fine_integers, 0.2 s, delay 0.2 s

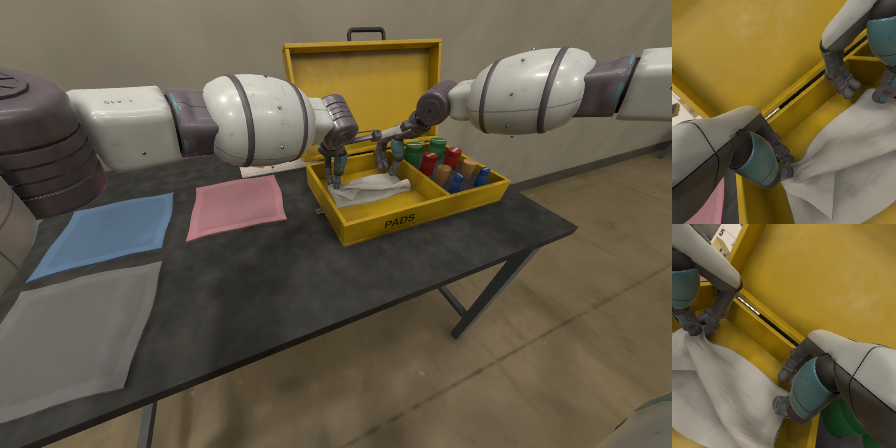R 845 -456 53, 0 1 -100, 99 16 0, 28, tips 21 34 153, 30 82 155, 6 83 154. L 846 -267 41, 0 -1 -100, -98 18 0, 0, tips 23 -47 154, 31 -66 156, 6 -66 151. Base. Head -22 42. Camera 256 -31 433, 69 -28 -67, -37 -93 0
84542,-45580,5328,-20347,-23875,-77,2764,2142,3422,15280,3000,8196,15475,555,8257,15412,84642,-26686,4119,20043,-24144,79,0,2253,-4657,15365,3134,-6582,15592,642,-6571,15115,0,0,0,-3835,7342

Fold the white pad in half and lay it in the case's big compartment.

84064,-45346,5179,-20352,-23882,-85,2772,2157,3386,15286,3002,8187,15477,594,8285,15419,84674,-26655,4103,20036,-24154,88,0,2590,-8293,13743,2801,-3770,14256,680,-6273,14972,11,-8,0,-3823,7342
